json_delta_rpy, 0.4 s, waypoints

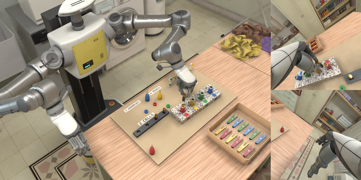R 567 -405 249, 0 0 -100, 100 -8 0, 104, tips 9 -10 133, 25 112 135, 7 113 135, -11 113 131. L 689 132 163, 2 0 -100, -100 -1 -2, 1, tips 17 -38 134, 17 -64 135, 7 -48 68, -11 -45 61. Base. Camera 1128 -572 1076, -51 45 -73, 70 71 -6

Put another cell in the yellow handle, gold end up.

{"right": {"position": {"x": 0.2, "y": 0.0, "z": -0.3}}, "left": {"position": {"x": 20.3, "y": 53.3, "z": -13.5}, "rotation": {"roll": 0.5, "pitch": -0.6, "yaw": -0.5}, "grip": 0.00, "thumb": {"thumb_x": 0.5, "thumb_y": -10.1, "thumb_z": -3.1}, "index": {"index_x": 1.5, "index_y": 9.6, "index_z": -3.3}, "middle": {"middle_x": -0.1, "middle_y": 0.2, "middle_z": -0.1}, "ring": {"ring_x": 0.0, "ring_y": -1.4, "ring_z": -0.2}}}
